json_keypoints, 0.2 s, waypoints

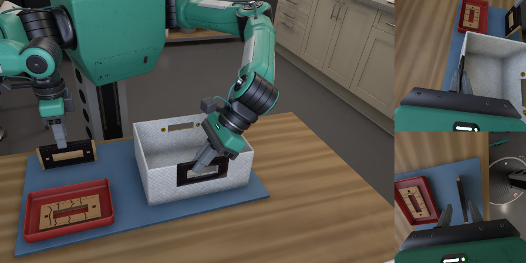R 395 -330 106, 3 -1 -100, -93 35 -3, 40. L 679 -128 111, -21 -53 -82, -93 36 0, 5. Camera 1080 -487 590, -61 54 -58, 63 77 5
{"right": {"points": [391.5, -329.1, 225.6, 423.0, -340.7, 106.5, 366.6, -319.3, 104.8]}, "left": {"points": [704.1, -63.6, 209.4, 667.7, -123.3, 111.0, 691.0, -132.2, 111.0]}}

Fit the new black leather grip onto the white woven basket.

{"right": {"points": [390.6, -328.8, 223.5, 419.7, -339.6, 103.7, 363.2, -318.2, 103.3]}, "left": {"points": [704.0, -63.6, 209.3, 669.9, -124.1, 110.9, 688.8, -131.4, 110.9]}}
